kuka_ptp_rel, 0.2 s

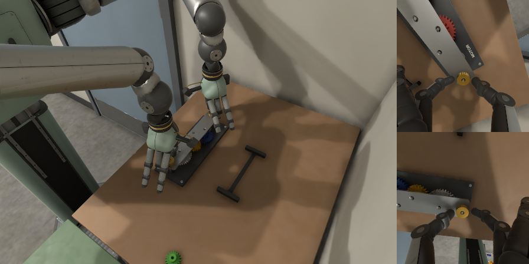R joints 110 -18 -118 81 -58 24 -91, 454 158 929, 0 0 -100, 21 -98 0, 31, tips 0 -25 145, 23 103 129, 0 24 146, -23 101 130. L joints 109 67 -119 111 -78 3 96, 458 393 929, 0 1 -100, -80 60 1, 32, tips 0 26 145, 23 -102 129, 0 -24 146, -23 -102 130. Torso joints 747. Base. Camera 783 -139 1527, -39 53 -75, 83 55 -5

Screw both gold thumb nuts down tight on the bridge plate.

R: PTP_REL {A1 -0.06, A2 -0.17, A3 -0.18, A4 -0.14, A5 0.20, A6 0.09, A7 -23.49}
L: PTP_REL {A1 -1.05, A2 0.23, A3 1.18, A4 -0.03, A5 -0.43, A6 -0.50, A7 24.18}
